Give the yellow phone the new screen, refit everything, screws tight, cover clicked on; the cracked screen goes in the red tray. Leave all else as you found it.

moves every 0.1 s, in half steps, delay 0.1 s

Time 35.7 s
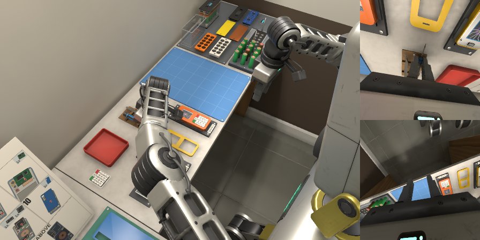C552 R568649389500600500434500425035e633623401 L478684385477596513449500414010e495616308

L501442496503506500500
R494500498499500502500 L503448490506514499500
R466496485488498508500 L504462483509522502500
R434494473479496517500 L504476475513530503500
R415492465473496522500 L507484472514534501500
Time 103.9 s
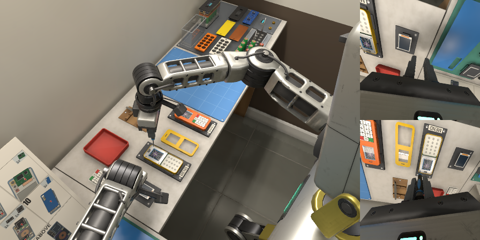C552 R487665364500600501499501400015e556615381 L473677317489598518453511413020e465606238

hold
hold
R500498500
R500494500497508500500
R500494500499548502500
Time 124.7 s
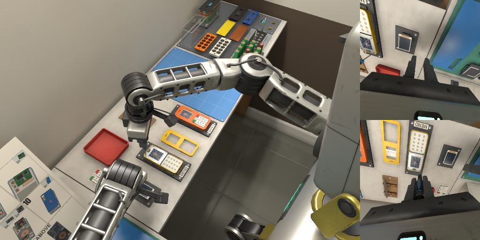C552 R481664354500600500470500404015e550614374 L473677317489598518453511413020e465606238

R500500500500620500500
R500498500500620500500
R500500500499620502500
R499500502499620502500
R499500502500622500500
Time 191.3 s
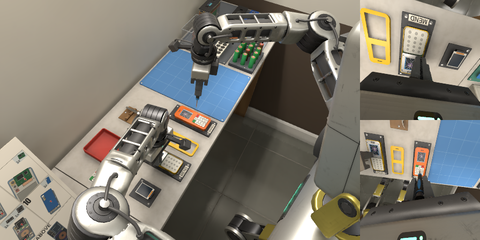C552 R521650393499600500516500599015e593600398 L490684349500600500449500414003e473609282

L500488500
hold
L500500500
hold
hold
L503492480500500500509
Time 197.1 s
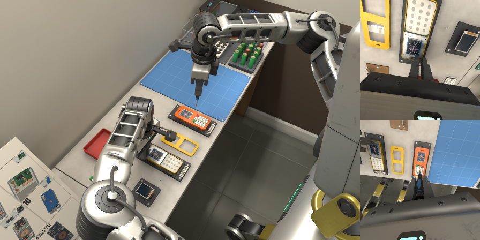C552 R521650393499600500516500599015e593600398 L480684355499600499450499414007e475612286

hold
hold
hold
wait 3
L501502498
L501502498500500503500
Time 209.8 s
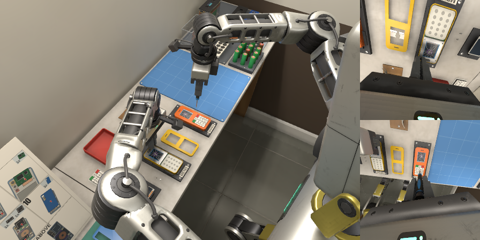C552 R521650393499600500516500599015e593600398 L486681361501600501450502413003e477611289

L502496417
L502506417e468478431
L502514427
L502528456
L501538483
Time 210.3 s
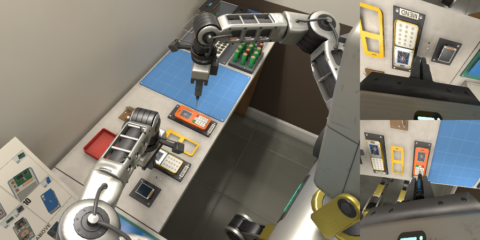C552 R521650393499600500516500599015e593600398 L486682342501600502450502413004e469607273

L500532497
L500516500
hold
L500502500
hold
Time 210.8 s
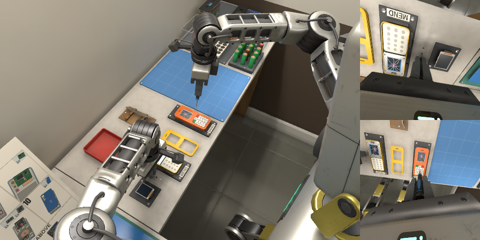C552 R521650393499600500516500599015e593600398 L486688341501600501450502413004e469610274

hold
hold
L500500500500500500510
L500500500500500500505
hold
hold
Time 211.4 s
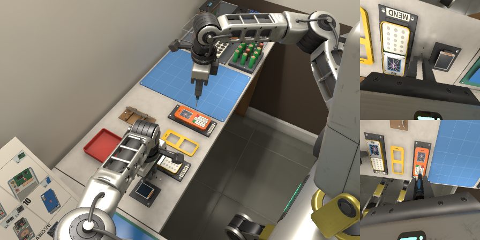C552 R521650393499600500516500599015e593600398 L486688341501600501450502413007e469610274

hold
hold
hold
hold
L500496500
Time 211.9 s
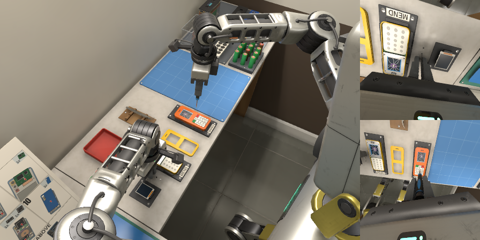C552 R521650393499600500516500599015e593600398 L486688341501600501450502413007e469610274

L500492500
L500490500
L500490500
L500492500
hold
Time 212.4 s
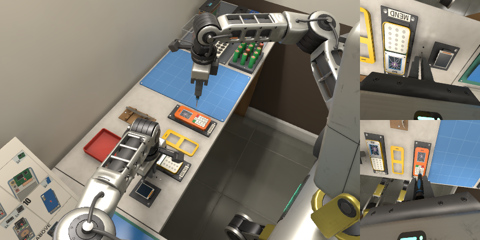C552 R521650393499600500516500599015e593600398 L486685341501600501450502413007e469609273

hold
hold
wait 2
L506480512
L514462527
L530468552499500502500
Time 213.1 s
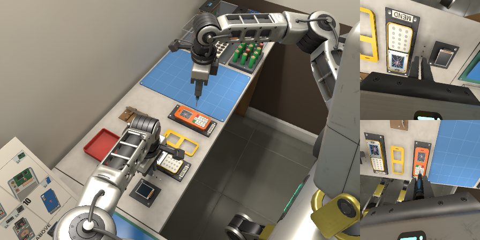C552 R521650393499600500516500599015e593600398 L487681343501600501450502413007e470607275

L541488574e540498575
L541508571499500502500
L530514555
L516512528
hold
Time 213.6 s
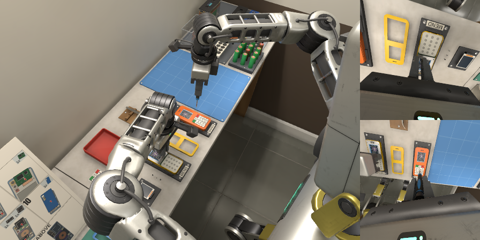C552 R521650393499600500516500599015e593600398 L496682358500600500450500413007e478609290

L500500500
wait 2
L499506502
L499510502501500498500
L500512500
L500508500
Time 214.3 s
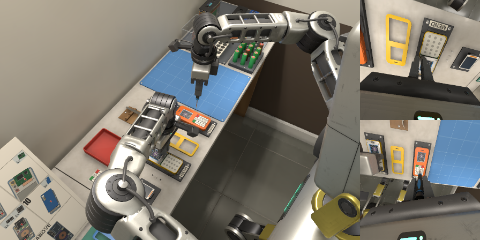C552 R521650393499600500516500599015e593600398 L496683359501600501450501413007e478610290

L500506500
hold
hold
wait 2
L500500500500500500503
L500500500500500500503
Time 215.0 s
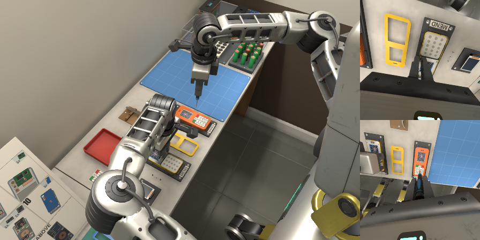C552 R521650393499600500516500599015e593600398 L496684359501600501450501413007e478611290

L500500500500500500503
L500500500500500500496
hold
hold
hold
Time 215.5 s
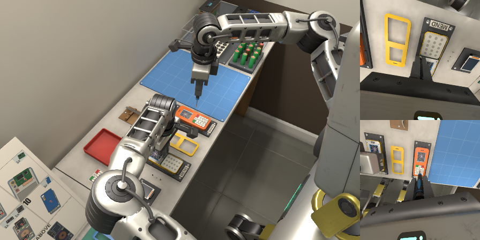C552 R521650393499600500516500599015e593600398 L496684359501600501450501413004e478611290

hold
L500500500500500500497
hold
hold
L500500500500500500509
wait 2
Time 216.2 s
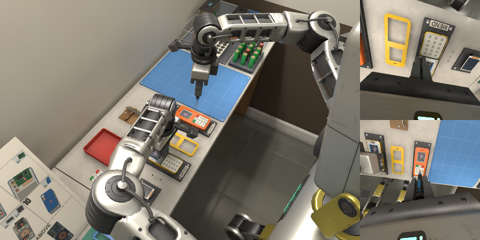C552 R521650393499600500516500599015e593600398 L496684359501600501450501413003e478611290

hold
hold
L500500500500500500504
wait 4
L500492500
L500488500
L500490500
hold
hold
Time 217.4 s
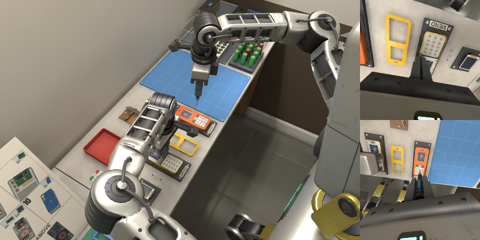C552 R521650393499600500516500599015e593600398 L496682359501600501450501413003e478610290

hold
hold
L482492478500500500509
L464484456
L447486435e464480433
L445500428e465486428
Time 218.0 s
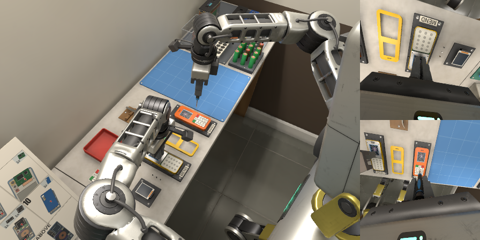C552 R521650393499600500516500599015e593600398 L489680350501600501450502413003e473607281

L458524446
L478542473
L492538491
L498522496
L500508500
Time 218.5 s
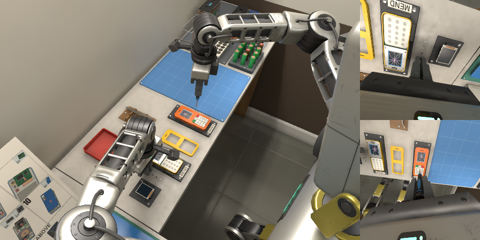C552 R521650393499600500516500599015e593600398 L483687342501600501450501413004e469610275

hold
hold
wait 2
L500500500500500500510
L500500500500500500505
hold
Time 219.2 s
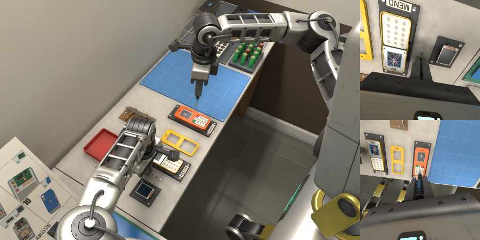C552 R521650393499600500516500599015e593600398 L483688343501600501450501413012e469610275

hold
hold
hold
hold
hold
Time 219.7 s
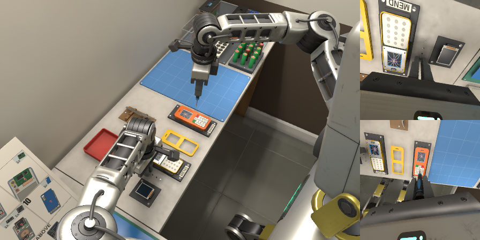C552 R521650393499600500516500599015e593600398 L483688343501600501450501413007e469610275

L500498500
L500494500
L500490500
L500488500
L500490500
hold
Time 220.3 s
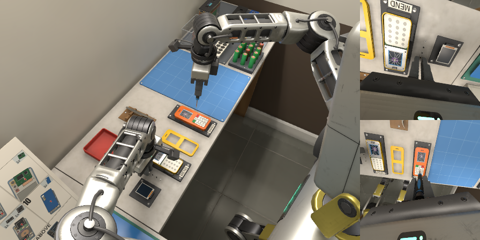C552 R521650393499600500516500599015e593600398 L483686343501600501450501413007e469609274

hold
hold
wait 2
R488508470496494512500 L502474504
R478520441490486528500e525512510 L509450515498500499500
R476530427488476547500 L526452541493500492500
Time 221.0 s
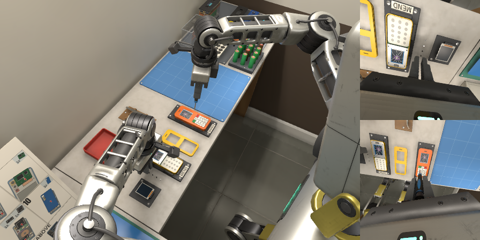C552 R519652386490599497511504599015e596601399 L484680344501600501450501413007e470607275

R480536425487470558500 L540478562490500487540
R480542423488468567500 L536514557493502489540e533518565
R478544421491468569500 L524536534498500493540
R475548419495470570500 L510530513500500497516
R474550423498474570500
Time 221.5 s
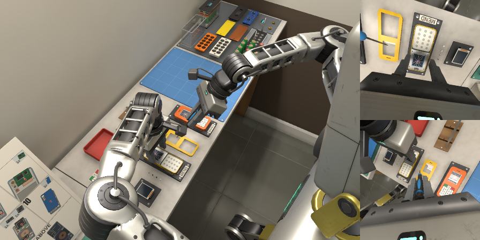C552 R513664366440578479479509597015e613616404 L491682355509599495450500413056e476611288

R485552442499480558500 L499502502500500500500
R495550465499486543500
R500534484498492524500
hold
hold
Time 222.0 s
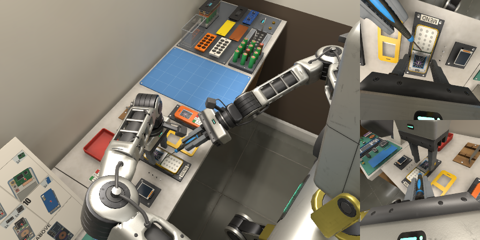C552 R511673358421554471466501594015e618629404 L491682355509599495450500413056e476611288

R500500500
R500502500
R501504498
R501508498
R500508500
R496506502
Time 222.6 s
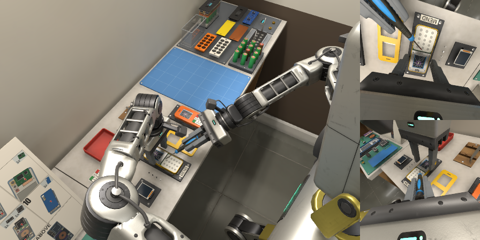C552 R511675357421554471466501594015e618630404 L491682355509599495450500413056e476611288

R496502502
R496502502
R495502503
R495500503501500498500
hold
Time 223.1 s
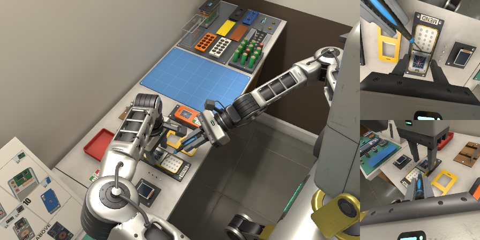C552 R510675358421554470466501594015e617630404 L491682355509599495450500413056e476611288

R498500503
Re502496501
hold
hold
R498498503
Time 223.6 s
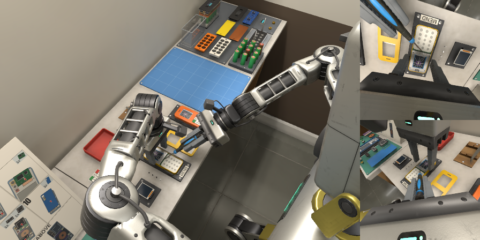C552 R510675358422555471466501594015e617629404 L491682355509599495450500413056e476611288

R498496503
R498494503
R498494503
R498494503
R498494503
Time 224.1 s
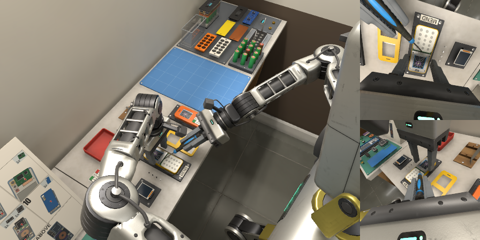C552 R510674358422555471465501594016e617628404 L491682355509599495450500413056e476611288

R498494503
R498494503
hold
hold
hold
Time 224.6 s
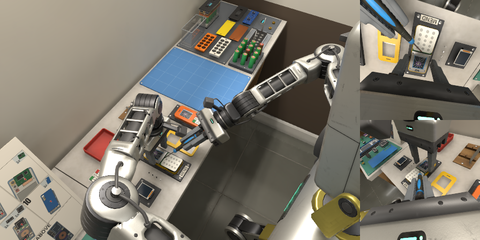C552 R510673358422555471465501594015e617628404 L491682355509599495450500413056e476611288

L500502500
L500506500
L500508500
L500506500500502503500
L500504500
L500502500500500500500
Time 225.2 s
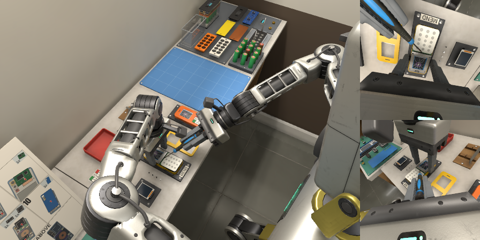C552 R510673358422555471465501594015e617628404 L491684355508600495449500414056e476612288

hold
hold
hold
L500500500500500500497
hold
L500500500500500500497
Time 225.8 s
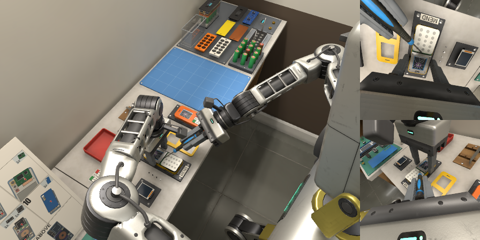C552 R510673358422555471465501594015e617628404 L491684355508600495450500414053e476612288

hold
L500500500500500500497
hold
L500500500500500500497
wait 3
R500502503
R500504503
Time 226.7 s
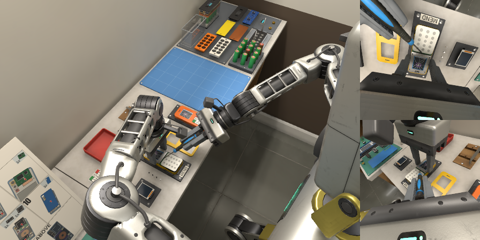C552 R510673358422555471465501594015e617628404 L491684355508600495450500414048e476612288

R500506503
R499506502
R503506500
R508500499
R514494501 L500496500
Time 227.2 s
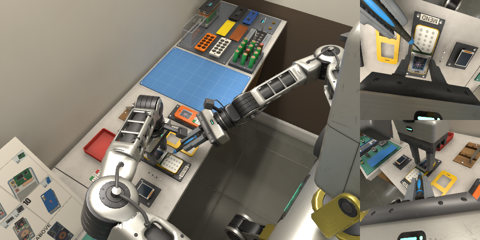C552 R510674358421555471466501594016e618629404 L491684355508600495450500414048e476612288

R517490504 L500492500
R512492502 L500488500
L501486498
L500486500
L500486500
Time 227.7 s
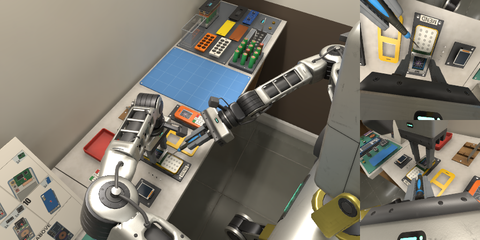C552 R513673359421555471466501594015e620628404 L491681355508600495450500414048e476611288

hold
hold
hold
L481488482502500501500
L462476462502500504500
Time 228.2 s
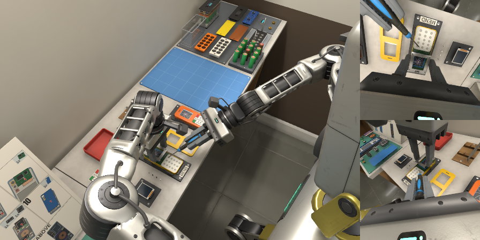C552 R513673359421555471466501594015e620628404 L490679354508600496450500414048e475609286

L442480441503500505500
L431494427503500505500e466486421
L423500420503500505500e468488413
L424502422502500507500e474494418
L434514432502500507500e479504430
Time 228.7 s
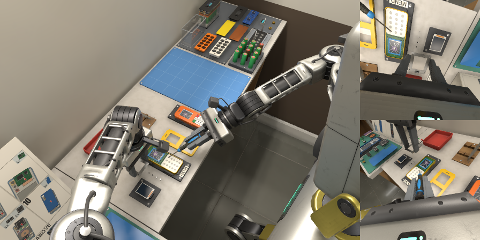C552 R513673358421555471466501594015e620628404 L474676337503600499450501414048e467606265

L448530446
L469548468
L489556488
L498544499499500502500
L500524500
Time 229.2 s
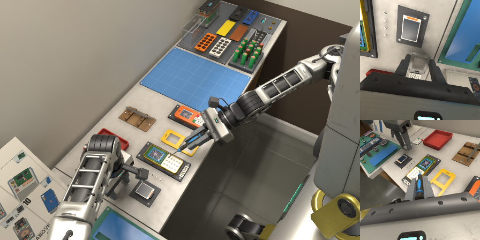C552 R513673358421555471466501594015e620628404 L464687327501600500450500414048e464612259

L500508500
L502502501502500501506
hold
L500500500
hold
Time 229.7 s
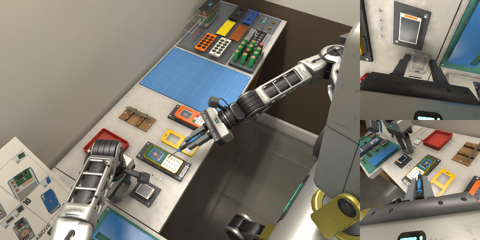C552 R513673358421555471466501594015e620628404 L464689327500600500450500414054e464612259

hold
hold
R490492500 L500474500
R480486499 L503448502
R483496499 L513440513500500497500e508468509
R491512498502502501500 L527450527497500495487
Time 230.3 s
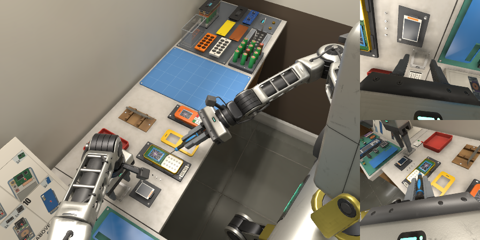C552 R510672358421555471466500594015e617628404 L466679329501600500450500414054e465608258

R496512499 L548470546495502493500
L564488561495500491500
R500500500 L572500567495500491500
L572500570495500491500e530506581
L572502570496500489500e534508579
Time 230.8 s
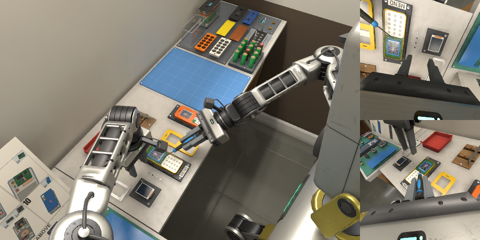C552 R509673358421554472467500594015e617629404 L482676344508600495449500414041e470608276

L567506564496500492500e535514572
L547524543498500493500e526520551
L526538526
R500500500 L508530509
L503510502500500500500
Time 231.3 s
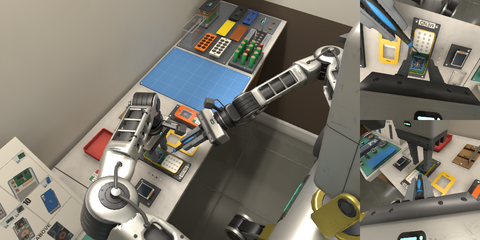C552 R510673358421554472467500594015e617629404 L492682354514599493449501414041e476612288

hold
hold
R499504502
R498508503e499496502
R496506502
